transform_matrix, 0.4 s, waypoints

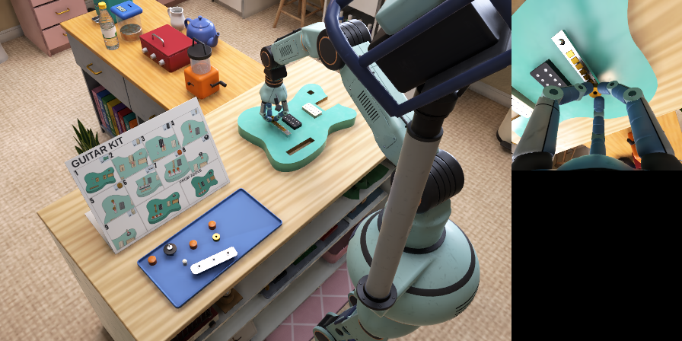R 609 -122 76, 1 0 -100, 90 44 1, 13, tips 0 -15 144, 10 4 145, -14 13 146. Base. Camera -225 743 1105, 49 -47 -74, -68 -73 1
matrix: -0.441 0.898 0.012 0.609 0.898 0.441 -0.001 -0.122 -0.006 0.010 -1.000 0.076; gripper: 0.013; thumb: 0.000 -0.015 0.144; index: 0.010 0.004 0.145; middle: -0.014 0.013 0.146
base: 0.000 0.000 0.000

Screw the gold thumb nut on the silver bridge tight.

matrix: 0.331 0.943 0.008 0.607 0.944 -0.331 0.003 -0.124 0.006 0.007 -1.000 0.075; gripper: 0.000; thumb: 0.000 -0.016 0.145; index: 0.004 0.002 0.143; middle: -0.009 0.006 0.143
